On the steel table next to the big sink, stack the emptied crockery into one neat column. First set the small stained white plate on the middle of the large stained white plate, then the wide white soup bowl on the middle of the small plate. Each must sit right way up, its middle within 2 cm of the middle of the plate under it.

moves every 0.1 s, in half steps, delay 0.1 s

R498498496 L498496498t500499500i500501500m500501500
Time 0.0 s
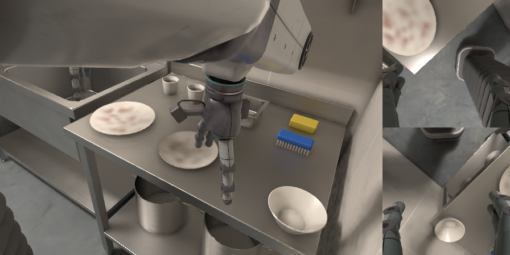C534 R516581340500600500479500598126t500425646i512574647m488574647e477494259 L427580420500600500521500402126t500575645i512426647m488426647e346487452

L506500501498498500500t500494500i500506500m500506500
L521506506496496498500t500488500i500512500m500512500
L535514511494492499500t500489500i500512500m500512500
L546518516492490497500t500491500i500511500m500511500
L556522519490488497500t500493500i500511500m500511500
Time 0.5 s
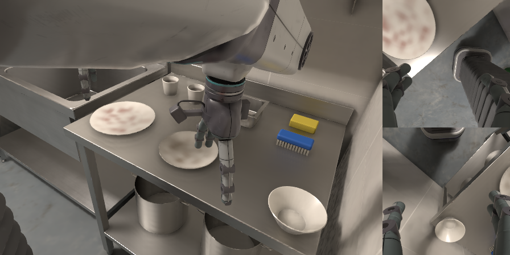C534 R516581340500600500479500598126t500425646i512574647m488574647e477494259 L434584423501600495526495404105t500562646i512440647m488440647e349494454

R498496498 L564526523488484495500t500494500i500511500m500511500
L568530524486484495500t500494500i500511500m500511500
L568530524485484493500t500493500i500511500m500511500
L566530524487482493500t500493500i500511500m500511500
L568530524487482491500t500492500i500512500m500512500
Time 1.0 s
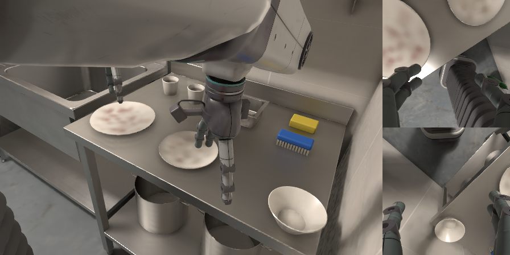C534 R516581341500600500479500598126t500425646i512574647m488574647e477494259 L453592430507598482540481410078t500552646i512457647m488457647e358515457

L568532522487482491500t500491500i500512500m500512500
L566534520487482491500t500491500i500512500m500512500
L566534520487482491500t500491500i500512500m500512500
L564534521487482489500t500491500i500511500m500511500
L562536519487482489500t500489500i500506500m500506500
